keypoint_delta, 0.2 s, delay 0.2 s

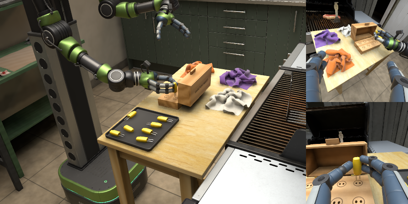R 11 596 1123, 84 6 -55, -55 -3 -84, 14, tips 0 -17 144, 12 14 146, -12 16 146. L 38 510 1456, 26 50 -83, -93 -12 -36, 126, tips 0 75 145, 12 -74 147, -12 -74 147. Base. Camera 687, -6 51 86, 99 11 0

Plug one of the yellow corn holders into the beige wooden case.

R501503503490499484505500509t500506498i500494498m500495498 L500500500 B500500500
